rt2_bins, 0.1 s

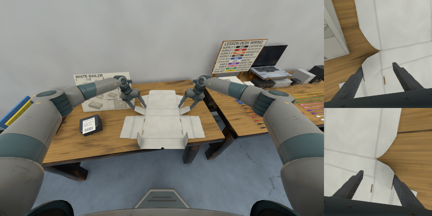R 727 -183 70, 0 34 -94, 0 -94 -34, 85. L 726 178 69, 0 -34 -94, 0 -94 34, 85. Base. Head 0 47. Camera 137 0 698, 68 0 -73, 0 -100 0

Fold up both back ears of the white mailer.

0 128 137 130 127 127 128 108 128 119 130 128 128 128 105 128 128 128 128 128
